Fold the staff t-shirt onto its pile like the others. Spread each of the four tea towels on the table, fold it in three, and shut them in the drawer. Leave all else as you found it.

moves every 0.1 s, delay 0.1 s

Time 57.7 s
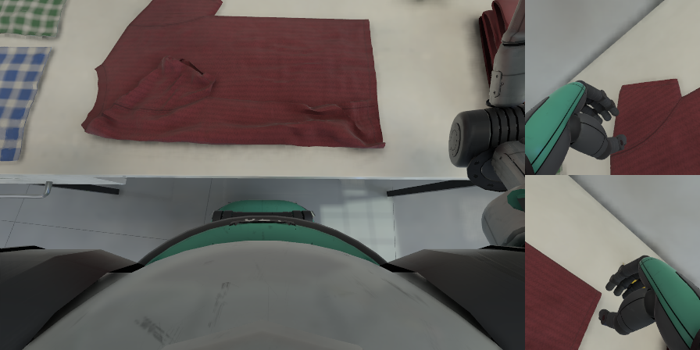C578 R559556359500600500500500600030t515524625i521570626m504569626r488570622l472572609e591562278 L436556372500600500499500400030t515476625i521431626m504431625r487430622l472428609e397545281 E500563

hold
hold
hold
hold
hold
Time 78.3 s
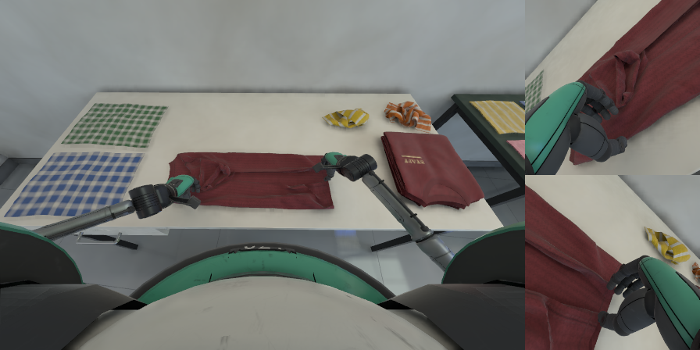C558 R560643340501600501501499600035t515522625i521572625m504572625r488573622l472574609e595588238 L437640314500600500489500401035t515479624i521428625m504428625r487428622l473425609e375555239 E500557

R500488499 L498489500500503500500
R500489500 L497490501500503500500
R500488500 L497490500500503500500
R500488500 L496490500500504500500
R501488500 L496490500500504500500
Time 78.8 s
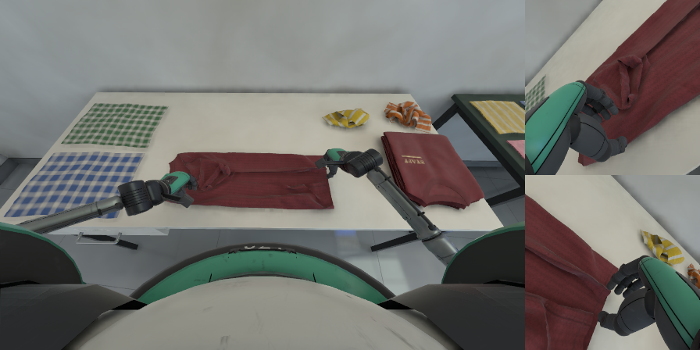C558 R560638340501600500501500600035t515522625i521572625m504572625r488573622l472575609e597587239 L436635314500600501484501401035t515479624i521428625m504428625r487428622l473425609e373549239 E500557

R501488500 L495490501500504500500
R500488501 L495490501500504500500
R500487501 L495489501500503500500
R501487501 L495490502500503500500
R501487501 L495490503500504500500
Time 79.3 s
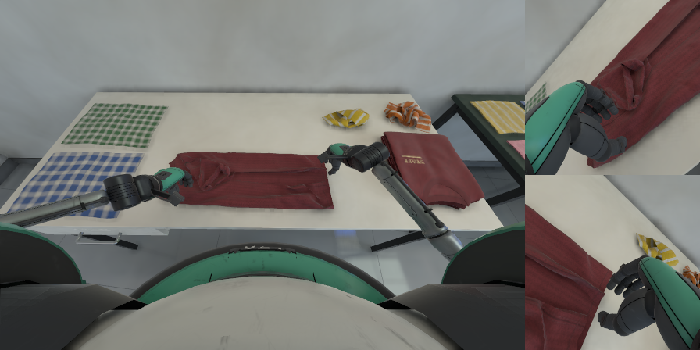C558 R561631340501600501501499600035t515522625i521572625m504572625r488573622l472575609e598586239 L433630315500600501478501403035t515479624i521428625m504428625r487428622l473425609e372542239 E500557

R501487501 L494490503500504500500
R501487501 L494490503500504500500
R501487501 L493490503500504500500
R500488502 L493491503499503500500
R500492501 L496494502
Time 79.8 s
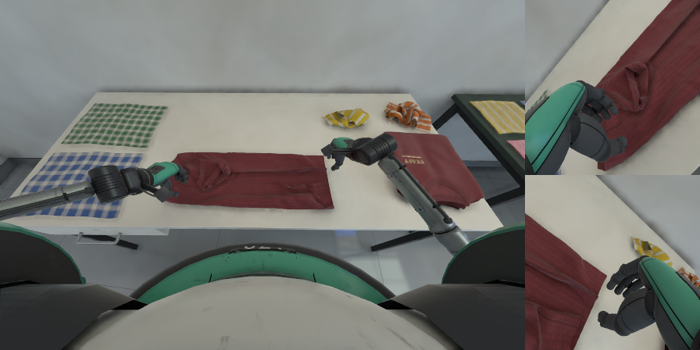C558 R561625341501600501501499600035t515522625i521572625m504572625r488573622l472575609e599585241 L430625316500600500471500404035t515479624i521428625m504428625r487428622l473425609e371536239 E500557

L499498501500501500500
hold
hold
L500500504500501499500t500503500i500497500m500497500r500497500l500497500
L501500509500503499500t500508500i500491500m500491500r500491500l500491500
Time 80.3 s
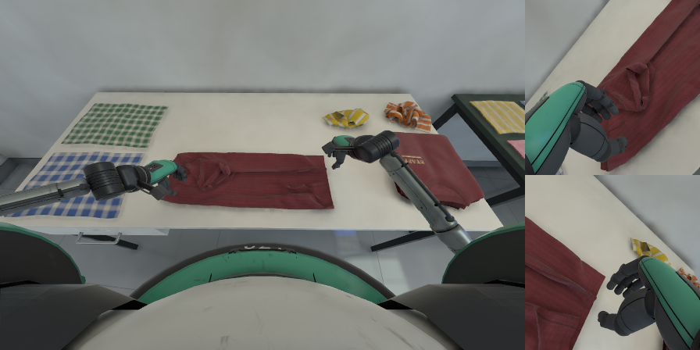C558 R561624341501600500501500600035t515522625i521572625m504572625r488573622l472575609e600585241 L430624317500600500470500405036t515479624i521428625m504428625r487427622l473425609e371536239 E500557

L502501516500506500500t500513500i500486500m500486500r500487500l500486500
L503502523500509500500t500512500i500488500m500488500r500488500l500488500
L505503529500511500500
L506504531500513500500l500499500
L506506531500514500500
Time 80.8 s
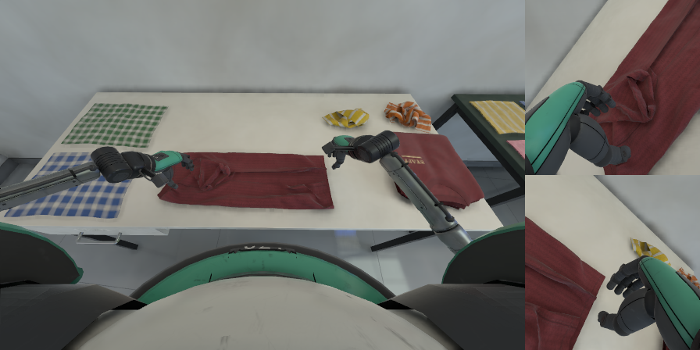C558 R561624341501600500501500600035t515522625i521572625m504572625r488573622l472575609e600585241 L431625327500600500457500410064t515493624i521413625m504413625r487413622l472410609e372544242 E500557

L506508529500514500500
L507509528501514500500
L507511526501514500500
L506511524501514500500
L506512522501514500500
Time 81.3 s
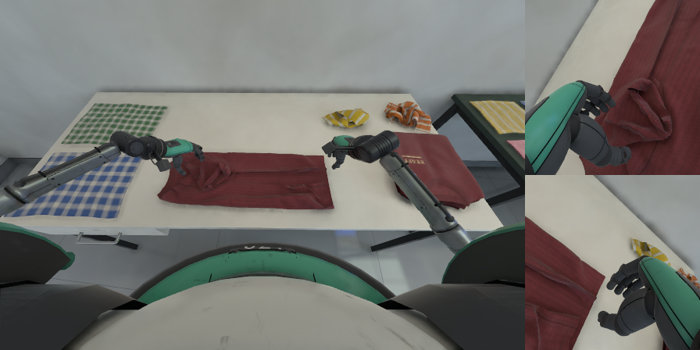C558 R561624341501600500501500600035t515522625i521572625m504572625r488573622l472575609e600585241 L435631343501600500434500425065t515494624i521413625m504413625r487412622l472410609e381560254 E500557

L507515520500513501500e517515522
L508519520500512500500e520515523
L508522519501512500500
L508525515501511500500
L509527507501510500500
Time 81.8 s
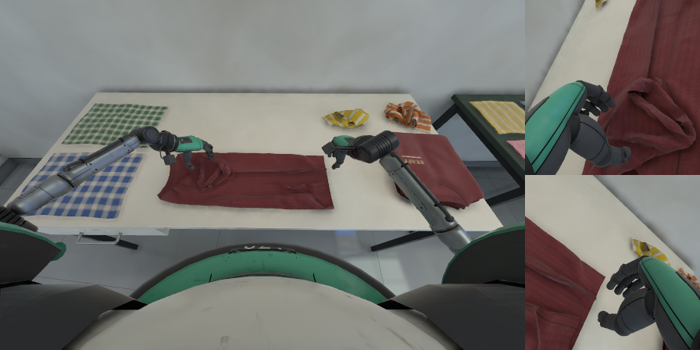C558 R561624341501600500501500600035t515522625i521572625m504572625r488573622l472575609e600585241 L438641353500600500420500441065t515494624i521413625m504413625r487412622l472410609e391568265 E500557

L510524499500507500500
L511517488500504501500
L513508480
L514502475
L516500473
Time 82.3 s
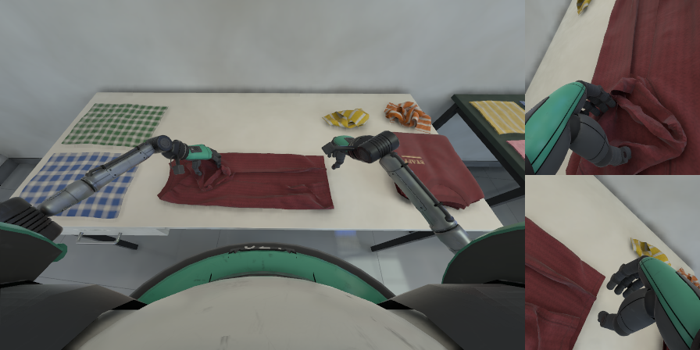C558 R561624341501600500501500600035t515522625i521572625m504572625r488573622l472575609e600585241 L445649347500600500416500446065t515494624i521413625m504413625r487412622l472410609e393572264 E500557

L517500472
L518501472
L518500473
L517500473
L516499475
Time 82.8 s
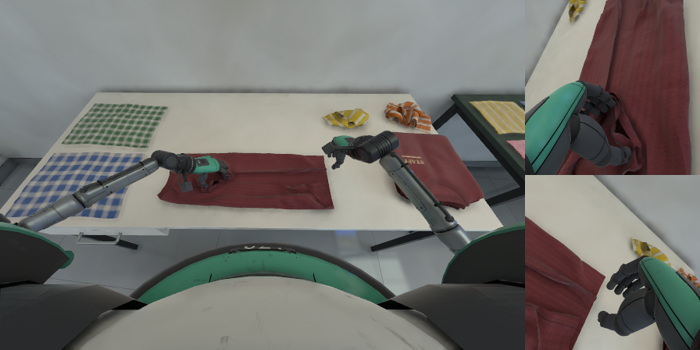C558 R561624341501600500501500600035t515522625i521572625m504572625r488573622l472575609e600585241 L454649333500600500416500446065t515494624i521413625m504413625r487412622l472410609e388570257 E500557

L515498477
L514490480
L513482481500499500500
L512477486500496500500
L514478490500491500500
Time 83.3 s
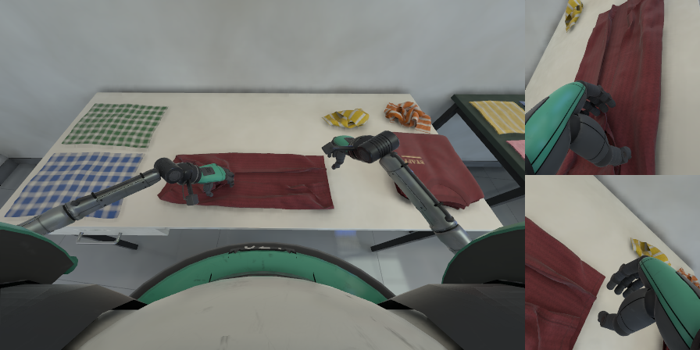C558 R561624341501600500501500600035t515522625i521572625m504572625r488573622l472575609e600585241 L460644323500600501416500445065t515494624i521413625m504413625r487412622l472410609e386569253 E500557

L515479494500486500500
L517480494500483500500
L518480495500482500500
L519481496500482500500
L521481497500482500500
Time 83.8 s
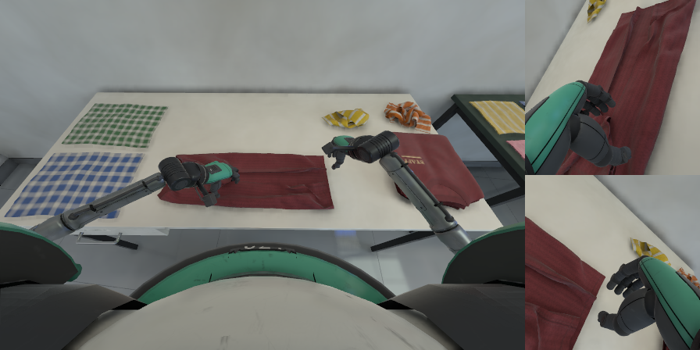C558 R561624341501600500501500600035t515522625i521572625m504572625r488573622l472575609e600585241 L469633320500600501436500423065t515494624i521413625m504413625r487412622l472410609e387573249 E500557

L521482498500482500500
L520484498500483500500e518518504
L518487499500486500500
L514491500500490500500
L509494500500494500500
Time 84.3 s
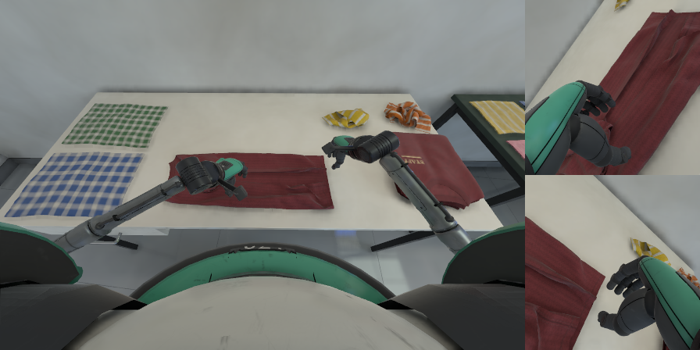C558 R561624341501600500501500600035t515522625i521572625m504572625r488573622l472575609e599585241 L478625319500600500458500409065t515494624i521413625m504413625r487412622l472410609e396581250 E500557

L504497500500497500500
hold
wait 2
R500500501
R499500501 B500499500
R497500501 B499497500
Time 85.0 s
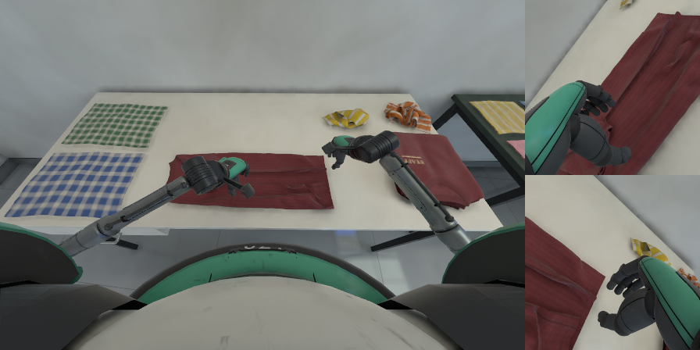C558 R561624341501600500501500600035t515522625i521572625m504572625r488573622l472575609e599585242 L480625319500600500461500408065t515494624i521413625m504413625r487412622l472410609e398582251 E500557

R495500501 B499495500
R495500501 B499494500
R494500501 B499493500
R492500502 B498492500
R490499502 B498490500
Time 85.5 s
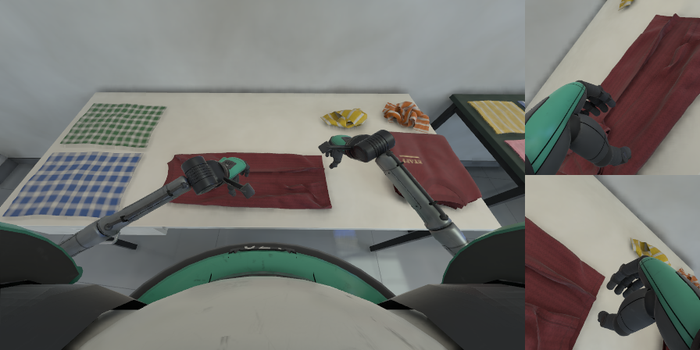C558 R558624342501600500501500600035t515522625i521572625m504572625r488573622l472575609e598586243 L479625319500600500461500408065t515494624i521413625m504413625r487412622l472410609e397582251 E500557

R489499502 B498489500
R488500502 B497488500
R487500503 B497487500
R486499503 B497485500
R485500502 B497485500
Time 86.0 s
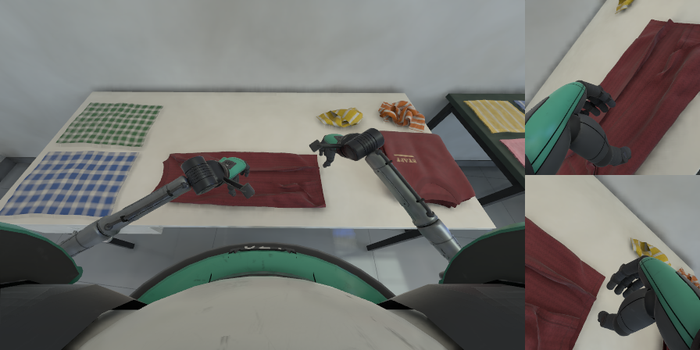C558 R553624343501600500501500600035t515522625i521572625m504572625r488573622l472575609e595588245 L479625319500600500461500408065t515494624i521413625m504413625r487412622l472410609e397582251 E500557

R485500504 B496484500
R484500503e493502509 B497484500
R483499503 B497483501
R483500504 B497483500
R482500504 B496482500
